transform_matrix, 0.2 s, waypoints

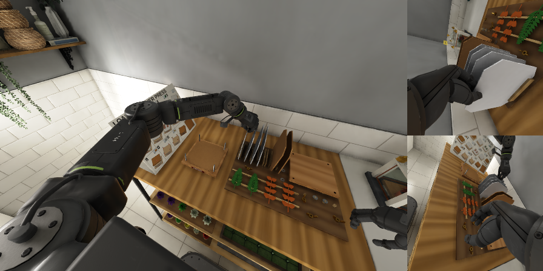R 382 -300 985, 0 0 -100, 54 84 0, 30, tips 13 18 105, 19 61 105, 5 60 106, -9 34 55, -18 33 50. L 654 59 989, 50 3 -87, -2 100 2, 0, tips 13 -34 104, 21 -44 105, 5 -44 105, -8 -34 52, -17 -33 47. Base. Head 26 43. Camera 128 35 1402, 66 32 -68, 44 -90 0
right matrix: -0.843 0.538 0.004 0.382 0.538 0.843 0.000 -0.300 -0.003 0.002 -1.000 0.985; gripper: 0.030; thumb: 0.013 0.018 0.105; index: 0.019 0.061 0.105; middle: 0.005 0.060 0.106; ring: -0.009 0.034 0.055; little: -0.018 0.033 0.050
left matrix: -0.867 -0.017 0.497 0.654 -0.004 1.000 0.027 0.059 -0.498 0.021 -0.867 0.989; gripper: 0.000; thumb: 0.013 -0.034 0.104; index: 0.021 -0.044 0.105; middle: 0.005 -0.044 0.105; ring: -0.008 -0.034 0.052; little: -0.017 -0.033 0.047
base: 0.000 0.000 0.000
head: 0.452 0.750

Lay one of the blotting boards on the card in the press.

right matrix: -0.843 0.538 0.005 0.383 0.538 0.843 0.000 -0.300 -0.004 0.002 -1.000 0.985; index: 0.019 0.061 0.106; little: -0.017 0.033 0.050
left matrix: -0.867 -0.017 0.497 0.654 -0.004 1.000 0.027 0.059 -0.498 0.022 -0.867 0.996; thumb: 0.015 -0.053 0.096; index: 0.018 -0.034 0.101; middle: 0.004 -0.035 0.100; ring: -0.008 -0.034 0.051; little: -0.017 -0.033 0.045
